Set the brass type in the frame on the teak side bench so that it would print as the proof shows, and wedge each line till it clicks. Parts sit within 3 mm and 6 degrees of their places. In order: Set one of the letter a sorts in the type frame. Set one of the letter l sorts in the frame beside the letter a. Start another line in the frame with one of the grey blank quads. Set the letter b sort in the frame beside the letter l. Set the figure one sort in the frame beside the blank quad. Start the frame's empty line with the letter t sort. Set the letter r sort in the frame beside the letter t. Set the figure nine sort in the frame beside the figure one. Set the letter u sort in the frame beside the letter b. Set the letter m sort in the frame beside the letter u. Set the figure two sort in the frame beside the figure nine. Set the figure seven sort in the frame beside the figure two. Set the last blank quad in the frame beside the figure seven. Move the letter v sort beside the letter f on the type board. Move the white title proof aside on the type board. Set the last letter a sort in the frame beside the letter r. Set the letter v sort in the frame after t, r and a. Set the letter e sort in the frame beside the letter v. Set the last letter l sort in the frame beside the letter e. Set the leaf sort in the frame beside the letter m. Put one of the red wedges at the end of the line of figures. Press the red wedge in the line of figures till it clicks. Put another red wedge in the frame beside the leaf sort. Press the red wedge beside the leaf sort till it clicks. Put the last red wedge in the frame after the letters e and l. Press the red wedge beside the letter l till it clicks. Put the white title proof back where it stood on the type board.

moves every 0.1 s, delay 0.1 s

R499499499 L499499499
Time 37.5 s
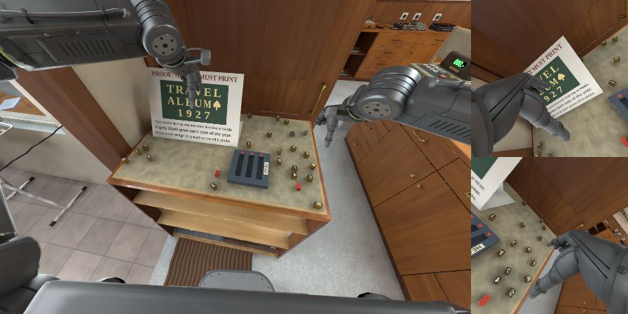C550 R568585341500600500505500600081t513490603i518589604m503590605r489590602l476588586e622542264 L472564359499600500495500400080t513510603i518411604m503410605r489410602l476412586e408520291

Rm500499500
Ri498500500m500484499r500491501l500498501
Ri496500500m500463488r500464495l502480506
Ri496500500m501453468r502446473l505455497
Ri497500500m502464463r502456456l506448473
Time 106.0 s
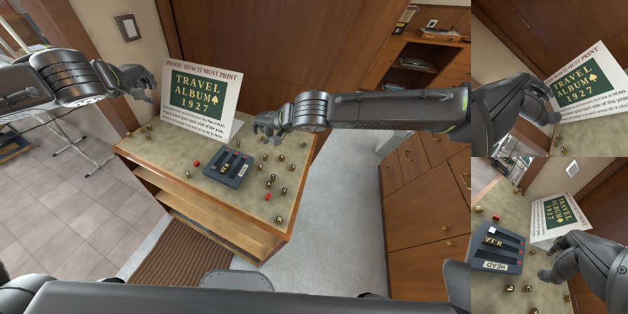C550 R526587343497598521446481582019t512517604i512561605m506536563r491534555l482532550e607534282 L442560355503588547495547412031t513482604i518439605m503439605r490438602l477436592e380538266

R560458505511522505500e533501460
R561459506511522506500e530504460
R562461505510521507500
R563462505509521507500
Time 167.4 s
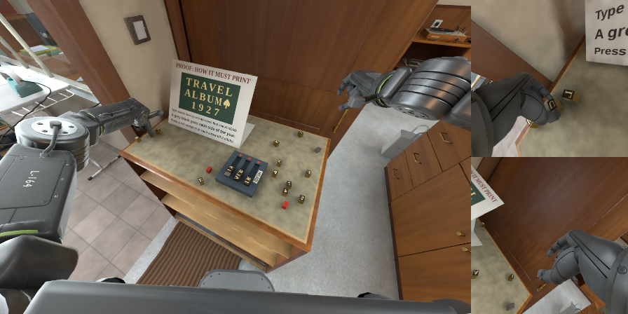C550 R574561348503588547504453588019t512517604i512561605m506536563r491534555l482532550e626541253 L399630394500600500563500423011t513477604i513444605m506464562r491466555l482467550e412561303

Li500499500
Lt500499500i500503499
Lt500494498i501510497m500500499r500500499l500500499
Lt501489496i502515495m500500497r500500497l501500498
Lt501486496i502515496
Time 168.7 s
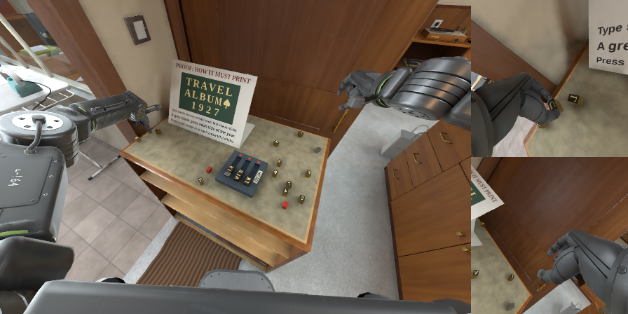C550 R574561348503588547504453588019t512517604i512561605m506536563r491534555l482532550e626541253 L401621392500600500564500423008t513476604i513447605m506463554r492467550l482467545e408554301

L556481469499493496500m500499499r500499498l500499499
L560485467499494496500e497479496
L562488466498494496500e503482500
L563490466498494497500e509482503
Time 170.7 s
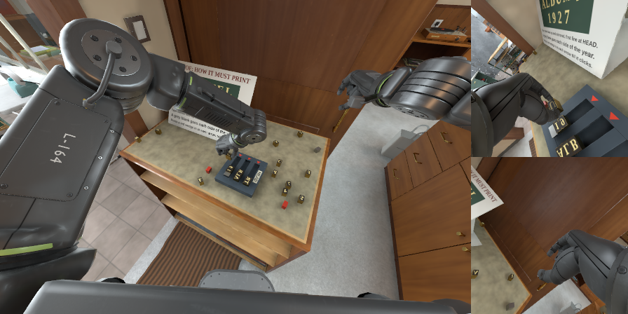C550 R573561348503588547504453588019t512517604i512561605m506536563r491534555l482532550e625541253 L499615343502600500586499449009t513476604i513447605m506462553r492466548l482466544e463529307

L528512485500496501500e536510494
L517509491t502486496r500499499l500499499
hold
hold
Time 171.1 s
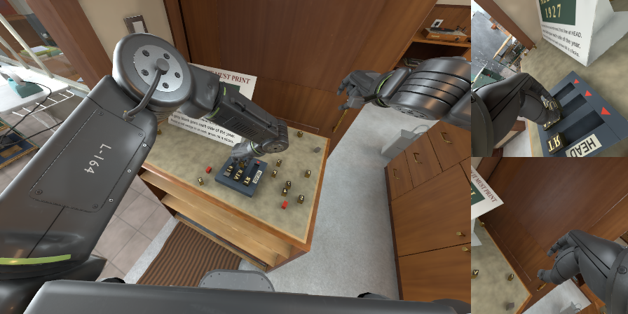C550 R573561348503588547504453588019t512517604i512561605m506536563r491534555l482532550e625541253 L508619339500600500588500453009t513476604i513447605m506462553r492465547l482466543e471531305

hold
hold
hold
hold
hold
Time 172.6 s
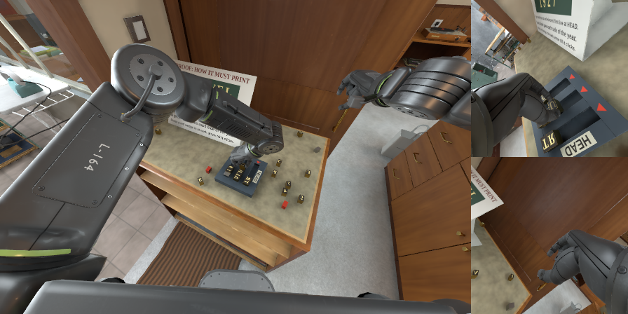C550 R573561348503588547504453588019t512517604i512561605m506536563r491534555l482532550e626541253 L508623339508600496588491453009t513476604i513447605m506462553r492465547l482465543e466536308

L497503499502500503500
L500504498504500506500e513503497
L501506497504500508500e523502494
L500506496504500506500
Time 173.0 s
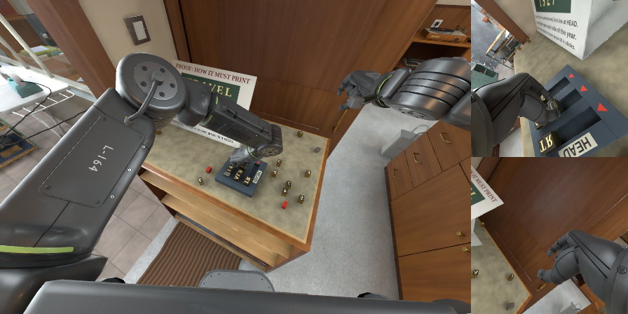C550 R573561348502588547504453588019t512517604i512561605m506536563r491534555l482532550e625541253 L507625339503600499588496453009t513477604i513447605m506462553r492465547l482465543e468537308

L498505495502500504500
hold
hold
hold
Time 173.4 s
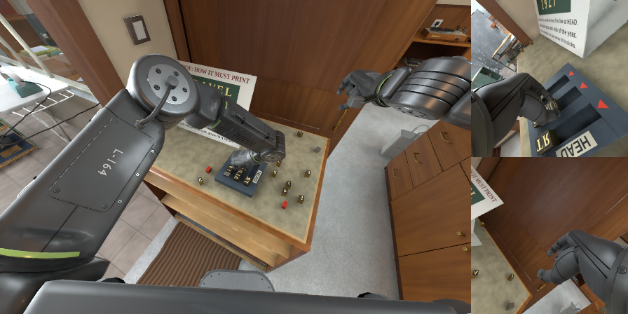C550 R573561348503588547504453588019t512517604i512561605m506536563r491534555l482532550e625541253 L507626338500600501588500453009t513477604i513447605m506462553r492465547l482465543e471537307

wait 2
Lt500492498i501506498
Lt500501500i500501500
Li500499500
Lt500501500i500498500
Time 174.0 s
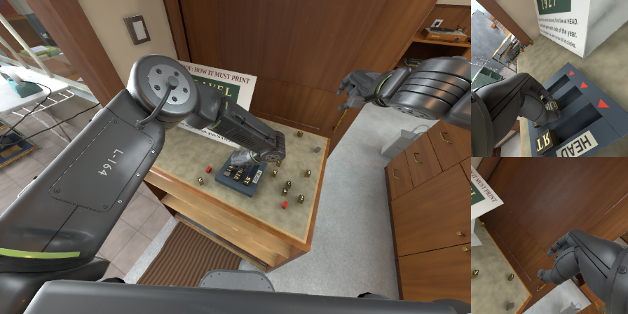C550 R573561348503588547504453588019t512517604i512561605m506536563r491534555l482532550e625541253 L507626338500600500588500453011t513479604i513446605m506462553r492465547l482465543e471537307

Lt500501500i500498500
Lt500502500i500497500
Lt500502500
hold
Lt500500499i500498500m500501504r500500501l500500501
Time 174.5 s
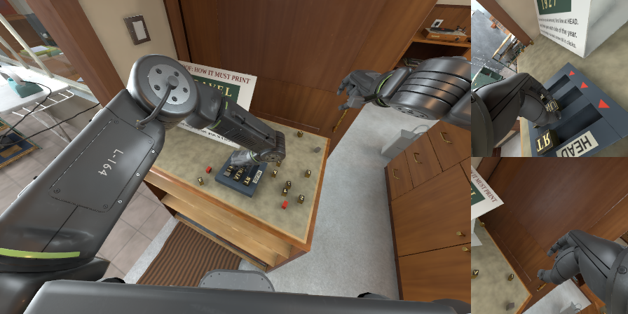C550 R573561348503588547504453588019t512517604i512561605m506536563r491534555l482532550e625541253 L507626338500600500588500453015t513481604i513443605m506462553r492465547l482465543e471537307

Lt500499500m500500505r500501505l500502505
L499496498m499500505r500501504l500501503
L500490498m499500505l501502503
L500480498t499500500m499501504r500499503l501501503e501484495
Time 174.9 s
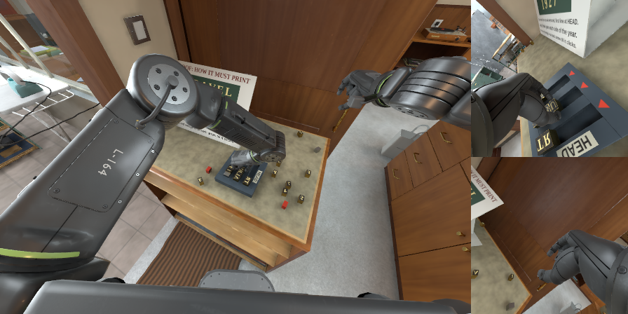C550 R573561348503588547504453588019t512517604i512561605m506536563r491534555l482532550e625541253 L507625338500600500588500453015t513480604i513441605m505463559r492466551l482467546e471536307

L500469499m500501503l501501504e501475492
L492465505501500499500t500503500i500498500m500500502r500500503l500500502e490474494
L477468515501500496500l500500501e469481501
L460476526501501494500t500502500e454484504
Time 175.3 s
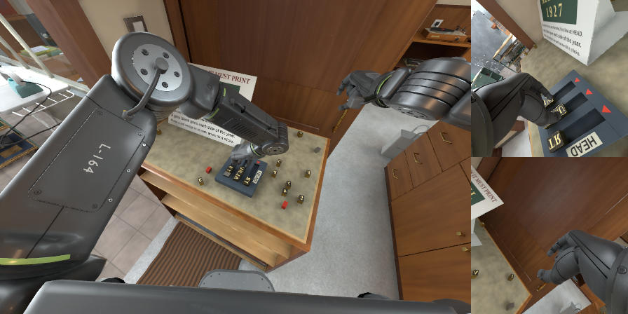C550 R573561348502588547504453588019t512517604i512561605m506536563r491534555l482532550e625541254 L505616339501600501588500453017t513482604i513439605m505464562r492466554l482468549e467529306

L447485532501501492500r500501501e445487504
L440491532501501492500e442492503
L437496530501501492500e437499502
L435498527500501493500e437502499
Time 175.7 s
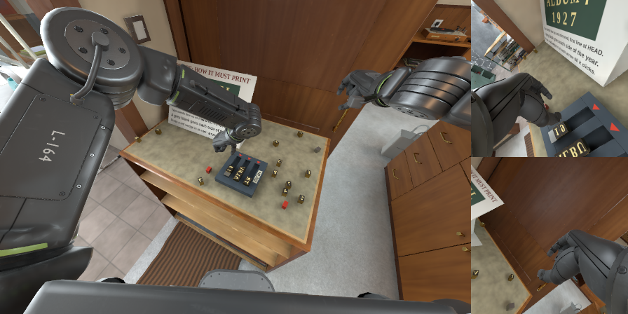C550 R573561348502588547504453588019t512517604i512561605m506536563r491534555l482532550e626541253 L489612350510599502587492451018t513482604i513439605m505464562r492467555l482468550e449525306

L434501525500501493500e440504496
L432503522501500494500e442506492
L432504520502500494500e439513490
L432505518502500495500e439518487
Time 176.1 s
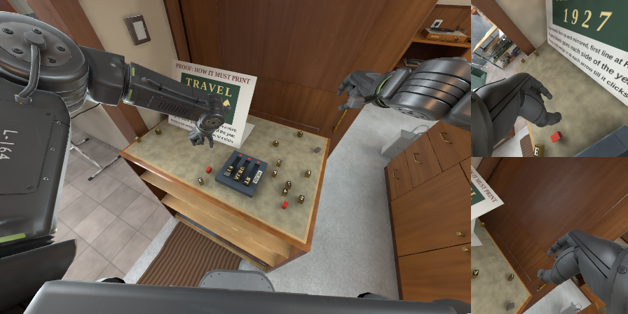C550 R574561348502588547504453588019t512517604i512561605m506536563r491534555l482532550e626541253 L468613358517598502586486451018t513482604i513439605m505464562r492467555l482468550e429527304

L432505517502500495500e440524485
L431506516502500496500e443527482
L430507515503500498500e448530481
L431507515504499499500e453530479
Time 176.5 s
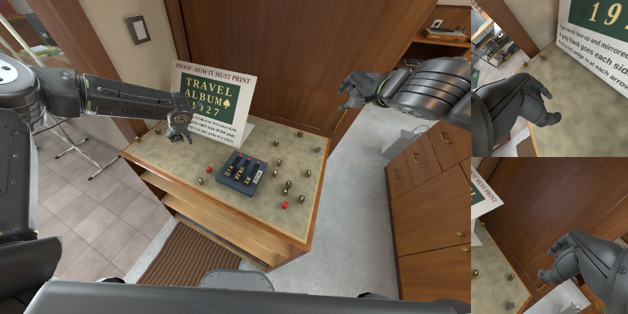C550 R574561348502588547504453588019t512517604i512561605m506536563r491534555l482532550e626541253 L446614364523597504585482450018t513482604i513439605m505464562r492467555l482468550e410535299

L431507514504499500500e460527479
L432507514504498501500e465528479
L432507514505499502500e471525481
L432507515505498503500e476527483
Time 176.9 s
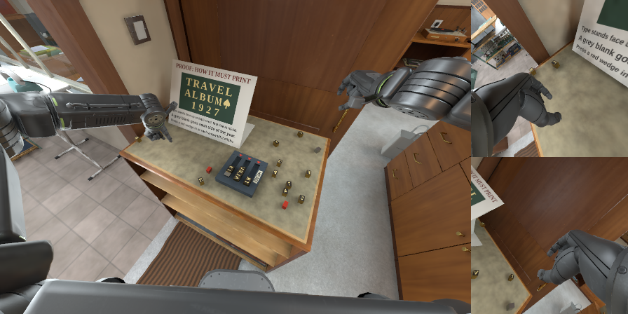C550 R574561348503588547504453588019t512517604i512561605m506536563r491534555l482532550e626541253 L425617369522597508585484450018t513482604i513439605m505464562r492467555l482468550e398544292

L432506516506498503500e482520486
L434506518506498504500
L436505520507498505500
L442505520507498506500
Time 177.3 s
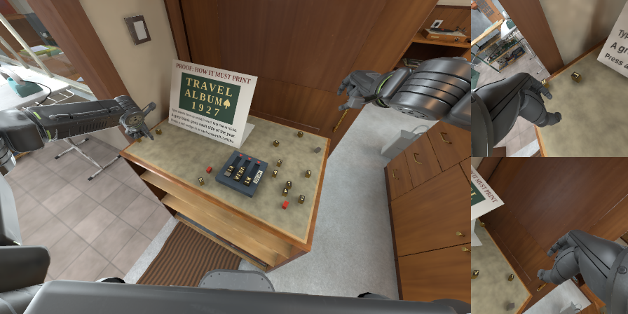C550 R574561348503588547504453588019t512517604i512561605m506536563r491534555l482532550e626541253 L403619375519597514587490451018t513482604i513439605m505464562r492467555l482468550e393550289

L449504521507498506500
L460505519507499505500
L470507518506499504500
L480506513
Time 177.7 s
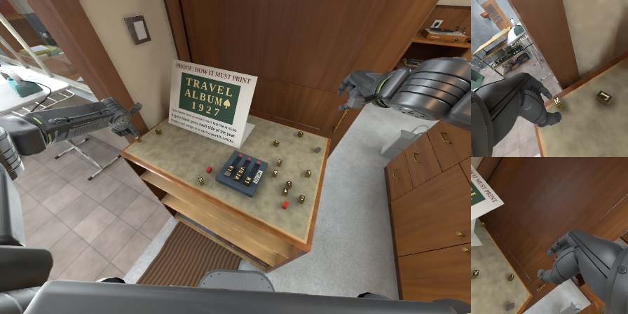C550 R574561348503588547504453588019t512517604i512561605m506536563r491534555l482532550e626541253 L388621382513597520588498452018t513482604i513439605m505464562r492467555l482468550e394554290

L490504508
L497501503502500501500
hold
hold
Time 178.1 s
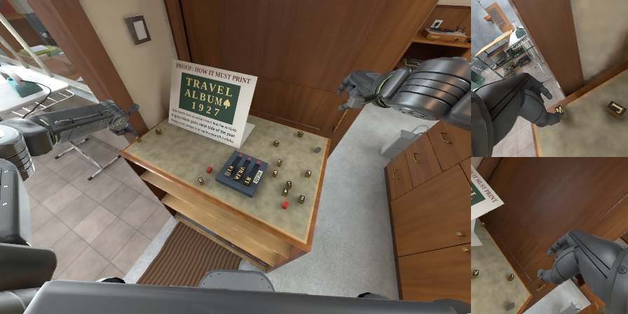C550 R574561348503588547504453588019t512517604i512561605m506536563r491534555l482532550e626541253 L385623384512597522588500452018t513482604i513439605m505464562r492467555l482468550e395555291

hold
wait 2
L502499499
L502499499
hold
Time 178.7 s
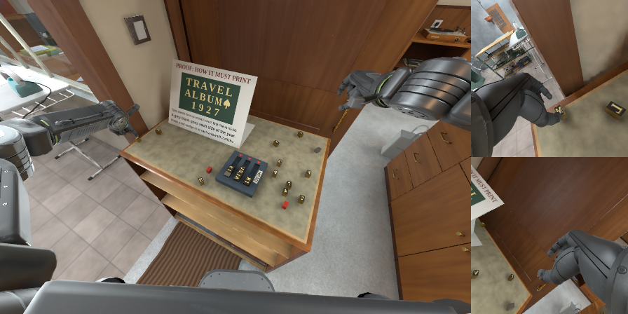C550 R574561348503588547504453588019t512517604i512561605m506536563r491534555l482532550e626541253 L385623384512597523588501452018t513482604i513439605m505464562r492467555l482468550e395555291

hold
hold
L501510499500499500500
L502519499
L502523499e509509509
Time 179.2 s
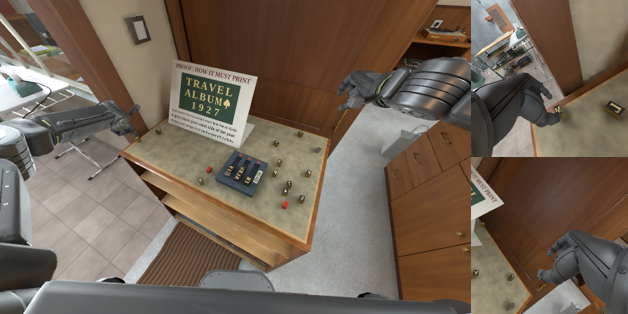C550 R574561348503588547504453588019t512517604i512561605m506536563r491534555l482532550e626541253 L386625385512597523588501453018t513482604i513439605m505464562r492467555l482468550e396556292

L501519499
L501511499
hold
hold
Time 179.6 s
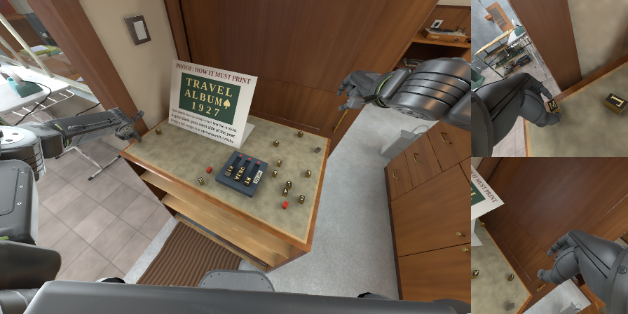C550 R574561348503588547504453588019t512517604i512561605m506536563r491534555l482532550e626541253 L386630384512597523588500453018t513482604i513439605m505464562r492467555l482468550e397558293

Lt500498500i500502500
Lt500496499i500504499
Lt500498500i500502500
Lt500496500i500504500
hold
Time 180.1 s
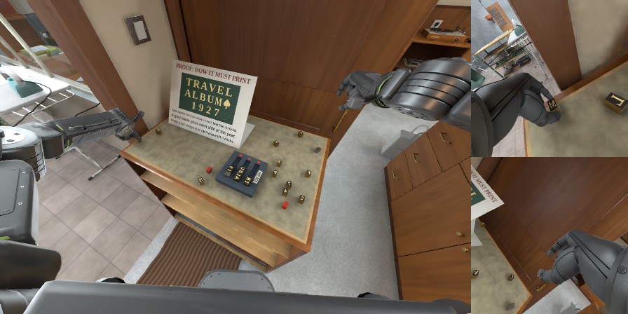C550 R574561348503588547504453588019t512517604i512561605m506536563r491534555l482532550e626541253 L386630384512597523588500453014t513479604i513442605m505464562r492467555l482468550e397558293

Lt500497500i500504500
Lt500497500i500504500
Lt500497500i500504500
Lt500501500i500501500
Lt500496499i500506498
Lt501490497i502511496m500500498r500500498l500499498
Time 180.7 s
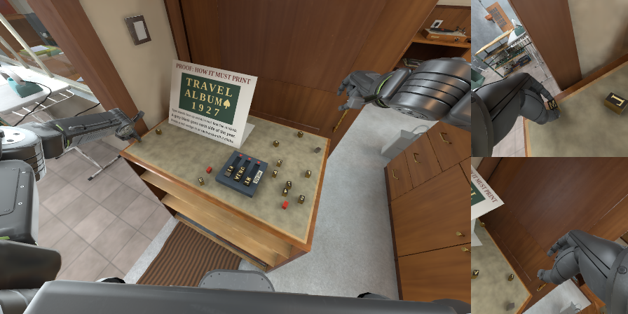C550 R574561348503588547504453588019t512517604i512561605m506536563r491534555l482532550e626541253 L386630385512597523588500453010t513477604i513444606m505464562r492467555l482468550e397558293

Lt501485496i502514495m500500497l501500498
Lr500500497l501500498
L500494499m500500497l501500498
L500487499r500500498
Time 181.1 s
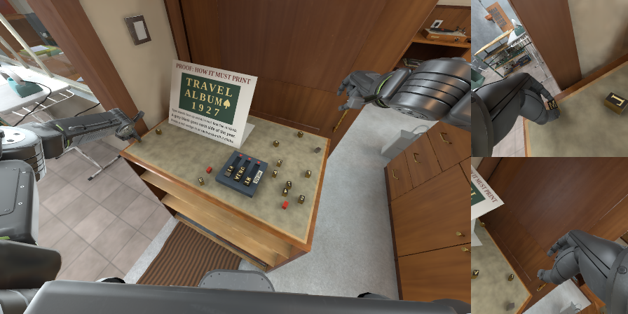C550 R574561348503588547504453588019t512517604i512561605m506536563r491534555l482532550e626541253 L386630384512597523588500453008t513476604i513447605m505463559r492467553l483467548e397558293

L500478499m500500497r500500498l500500498
L502472497500501499500r500500498l500500498
L508470487500508500500
L516472476499515500500m500500498r500500498l500499498
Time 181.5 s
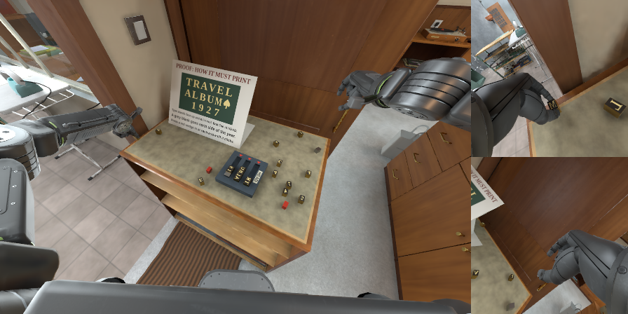C550 R574561348503588547504453588019t512517604i512561605m506536563r491534555l482532550e626541253 L386624384512597523588500453008t512476604i513447605m505463556r492467550l483467545e395554290

L526474465499521501500
L535477459499525501500
L542480459499526500500m500499498r499499499l500499499
L546483461499526500500e481492469
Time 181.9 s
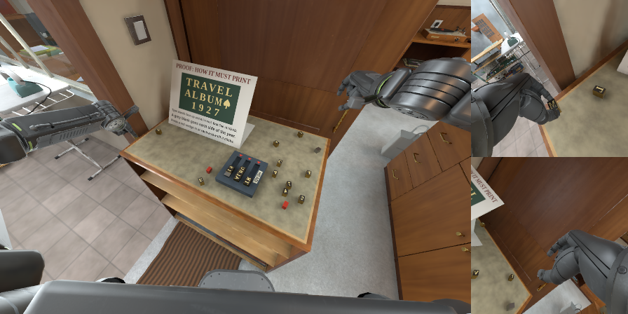C550 R574561348503588547504453588019t512517604i512561605m506536563r491534555l482532550e626541253 L395616374515597519575501434008t512476604i513447605m505463555r492467549l482466544e385551278

L548485466499526500500e486494475
L549487470498526500500
L549488475498526500500r500499499l500499500
L549490479498526500500
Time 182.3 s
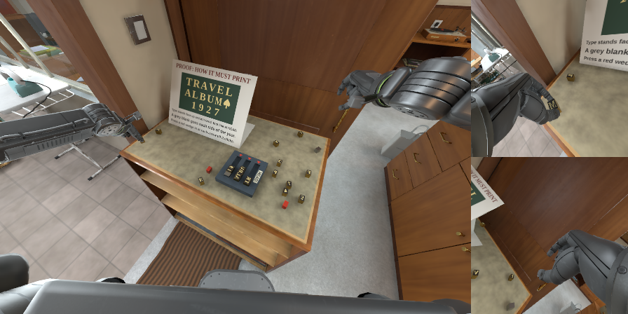C550 R574561348503588547504453588019t512517604i512561605m506536563r491534555l482532550e626541253 L410611363519597513554501416009t512476604i513447605m505462553r491466548l482465543e381549271

L548491482498526500500
L548492485498527500500
L548493488499527499500e505493508
L547495490499526499500
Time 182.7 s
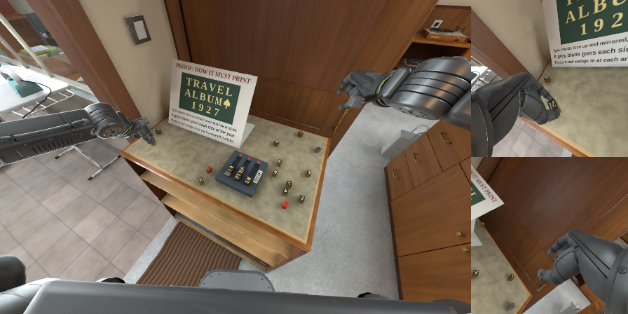C550 R574561348503588547504453588019t512517604i512561605m506536563r491534555l482532550e626541253 L425608358521598505528499404009t512476604i513447605m505462553r492465547l482465543e381548271

L547496492499526499500
L546496493499526499500
L545497495499526499500
L544497496499526499500
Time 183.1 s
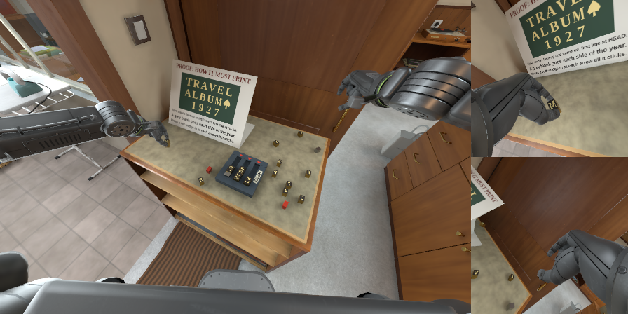C550 R574561348503588547504453588019t512517604i512561605m506536563r491534555l482532550e626541253 L440607355522598498499498400009t512476604i513447605m505462553r492465547l482465543e384546276

L543498496499526499500
L542499497499526499500t502485495r500499499e517496523
L542500497499525499500e519496524
L541500498500525498500e520498524
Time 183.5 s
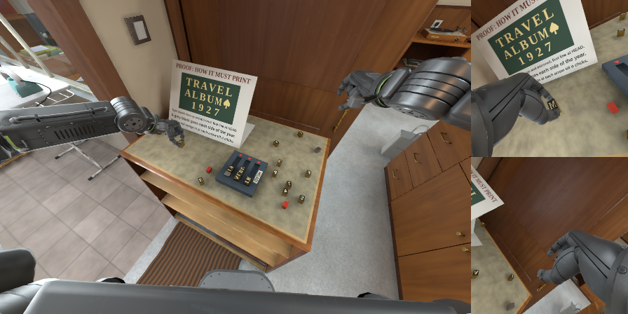C550 R574561348503588547504453588019t512517604i512561605m506536563r491534555l482532550e626541253 L453607354521597490471496404009t513476604i513446605m505462553r492465547l482465543e389545283

L540500498500525498500
L539501498500525498500
L538501498500525499500
L538502498500526499500
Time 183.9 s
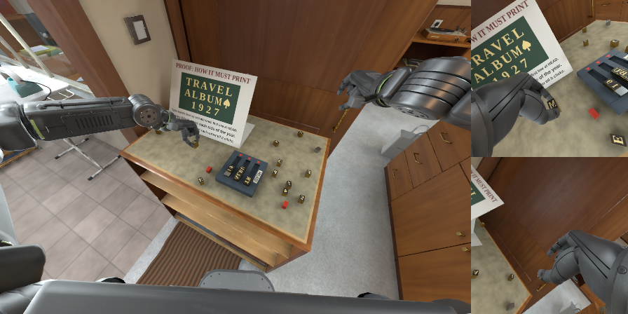C550 R574561348503588547504453588019t512517604i512561605m506536563r491534555l482532550e626541253 L466607353518597484445496416008t513475604i513446605m505462553r492464547l482465543e395545290

L537503497500526499500
L536503497500526498500
L535504496500525498500
L535504496500525498500
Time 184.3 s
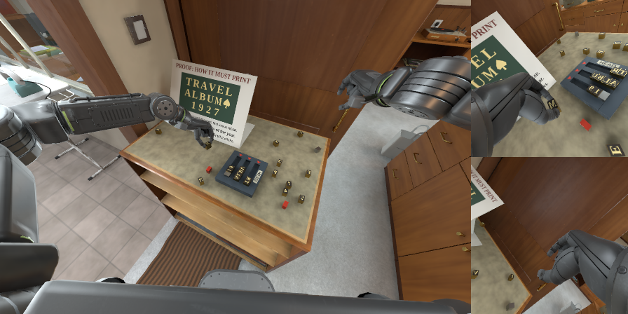C550 R574561348503588547504453588019t512517604i512561605m506536563r491534555l482532550e626541253 L478609353513597479424496435008t513475604i513446605m505462553r492464547l482465543e403550297

L534504495500525498500e530515521
L533505494500525499500e532512520
L532505494500525499500
L531506493500525499500
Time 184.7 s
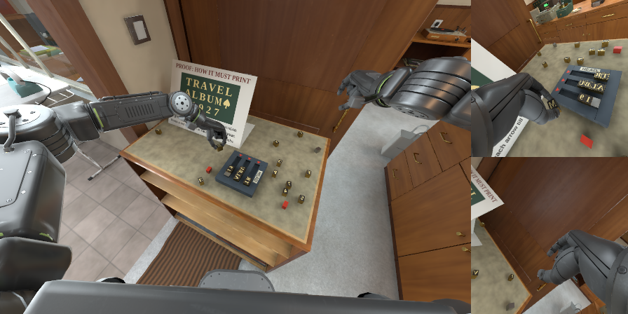C550 R574561348503588547504453588019t512517604i512561605m506536563r491534555l482532550e626541253 L489611351508596475409497459008t513475604i513446605m505462553r492464547l482465543e412555304

L529506492501525498500
L528506491501525498500
L527507490501525499500
L526507490500525499500
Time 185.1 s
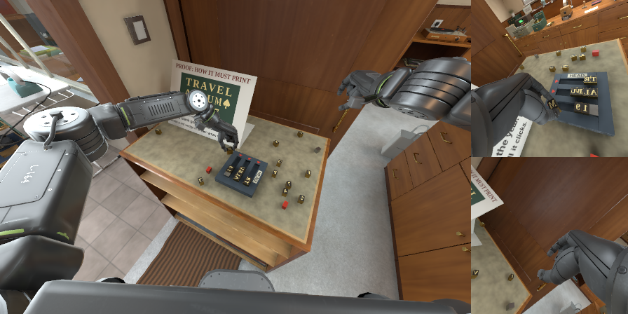C550 R574561348503588547504453588019t512517604i512561605m506536563r491534555l482532550e626541253 L498613349503596474401499486008t513475604i513446605m505462553r492464547l482465543e423560308

L525508490500525499500
L523508489500526499500e541509509
L521509489501526499500e540507507
L518509488501525500500
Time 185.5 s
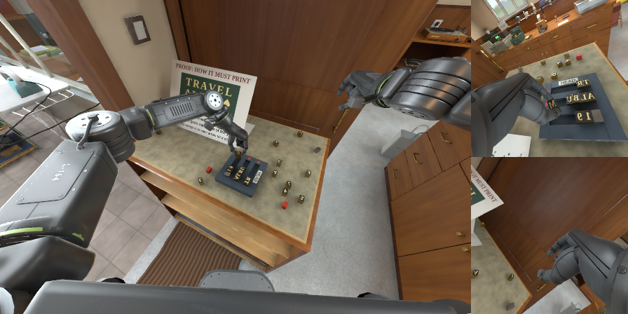C550 R574561348503588547504453588019t512517604i512561605m506536563r491534555l482532550e626541253 L506615346496596474401500515008t513475604i513446605m505462553r492464547l482465543e435563311

L514509490501525500500
L511509491500524500500e541500503
L506507494500518500500e531496501
hold
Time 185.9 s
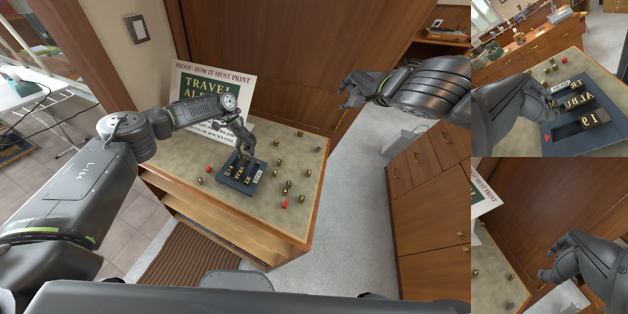C550 R574560348503588547504453588019t512517604i512561605m506536563r491534555l482532550e626541253 L510619343489596476409500541008t513475604i513446605m505462553r492464547l482465543e447563312

hold
hold
hold
hold
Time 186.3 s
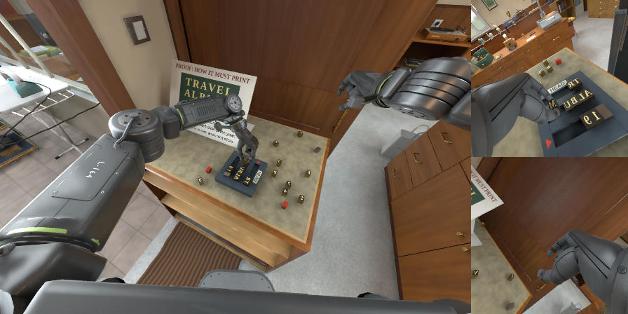C550 R573561348503588547504453588019t512517604i512561605m506536563r491534555l482532550e626541253 L511620343488597477411500547008t513475604i513446605m505462553r492464547l482465543e448563312

hold
hold
L498499498
hold
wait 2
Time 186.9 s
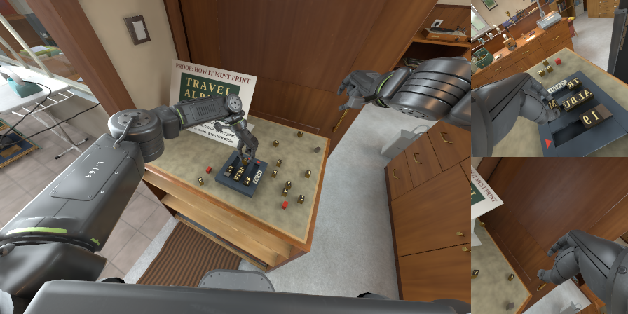C550 R573561348503588547504453588019t512517604i512561605m506536563r491534555l482532550e626541253 L511620343488597477411500546008t513475604i513446605m505462553r492464547l482465543e448563312

L499505497503501505500t500487496i502513496
L499511495505502509500
L499513495505502509500
L500511496
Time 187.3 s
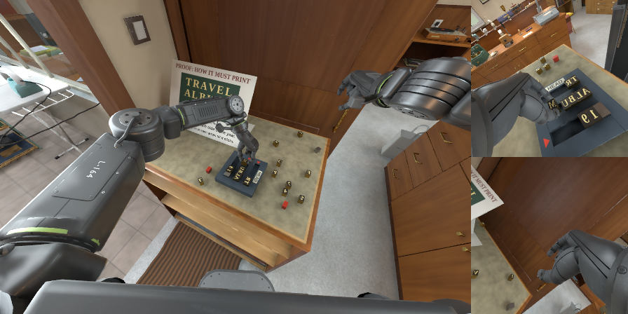C550 R573561348503588547504453588019t512517604i512561605m506536563r491534555l482532550e626541253 L510622342481596481412492548008t512475604i513446605m505462553r492464547l482465543e449562313

L500506497501500501500
L500504497499500497500
L498504499497500494500
L496505499496500491500
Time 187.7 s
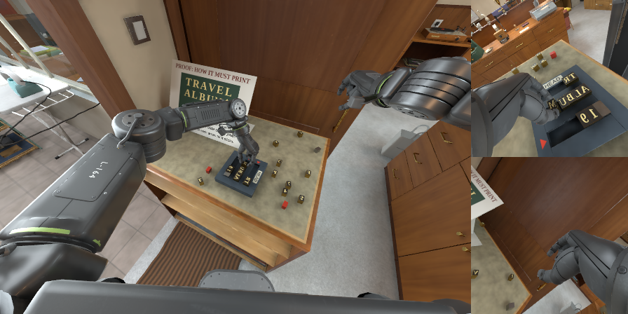C550 R573561348503588547504453588019t512517604i512561605m506536563r491534555l482532550e626541253 L511624342481596481412493548008t512475604i513446605m505462553r492464547l482465543e449564312

L495506498
L495505496
L497503496499500498500
hold
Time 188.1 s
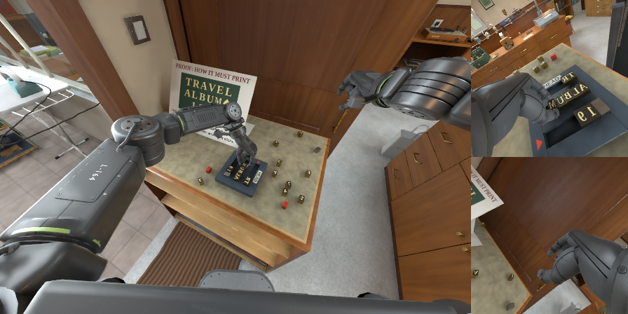C550 R573561348502588547504453588019t512517604i512561605m506536563r491534555l482532550e626541253 L510626341487597478412499548008t512475604i513446605m505462553r492464547l482465543e447567312

hold
Lt502487496
hold
hold
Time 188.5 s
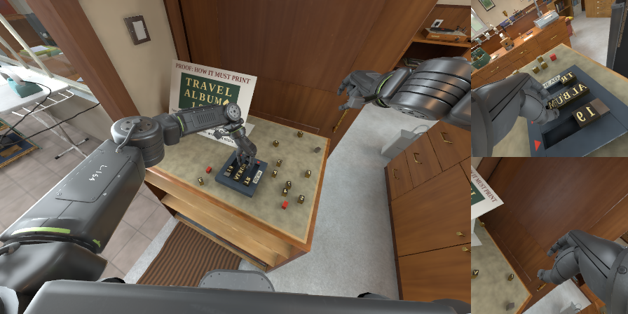C550 R573561348503588547504453588019t512517604i512561605m506536563r491534555l482532550e626541253 L510627341488597477412500548008t512475604i513446605m505462553r492464547l482465543e447567312

Lt501493498i501507498
Lt499500500i500500501
Lt500501500i500499500
Lt500502500i500499500
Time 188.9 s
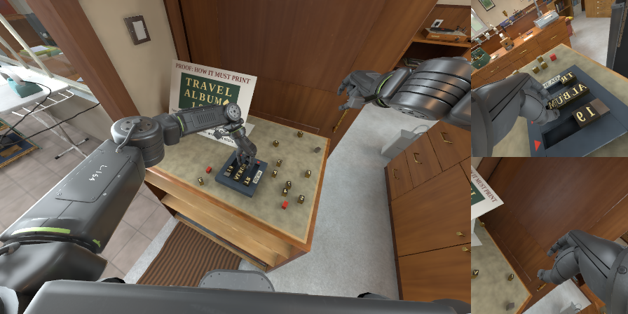C550 R573561348503588547504453588019t512517604i512561605m506536563r491534555l482532550e626541253 L510627341488597477412500548010t512477604i512444606m505462553r492464547l482465543e447567312

Lt500502500i500498499
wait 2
Lt500502500m500501504r500502502l500500502
L499496499t501502500i500499500m500500505r500502505l500502504
L499489499i500499501m500500505r500501504l500501503
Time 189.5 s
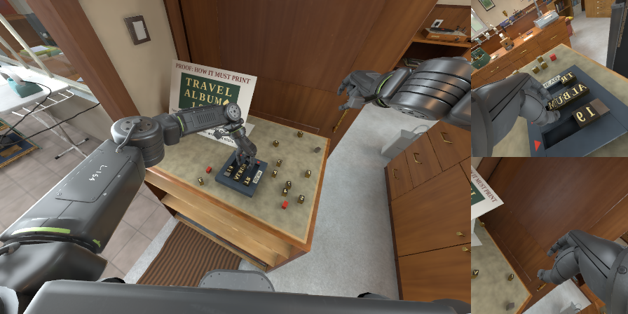C550 R573561348503588547504453588019t512517604i512561605m506536563r491534555l482532550e626541253 L510627341488597477412500548013t512479604i512442605m505463555r492465548l482465544e447567312

L499479499m500500502r500499504l501502504
L499469498m500500502r500500504e496481502
R499505503498499499500 L496464498500496499500t500503501i500498500m500500502
R500515511495498497500 L490465498501488498500l500500502
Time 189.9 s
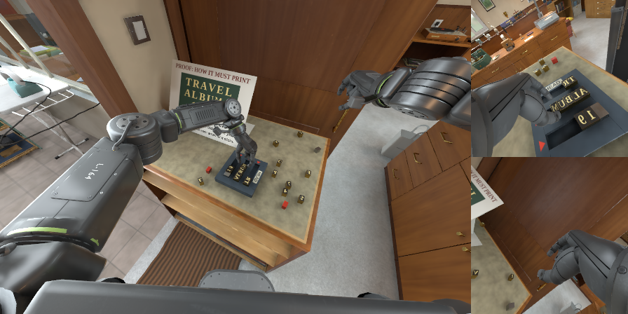C550 R573561348503588547504453588019t512517604i512561605m506536563r491534555l482532550e626541253 L510620341488597478412500548015t512480604i512441606m505463559r492466553l482467548e445562312

R500528520492497496500 L483468498502481497500m500500502r500500501
R500541529490496495500 L476471498503477496500m500500502r500500501l500500501
R500550535489496494500 L470472498503476496500
R502555539489495493500e482500538 L467473499504476496500
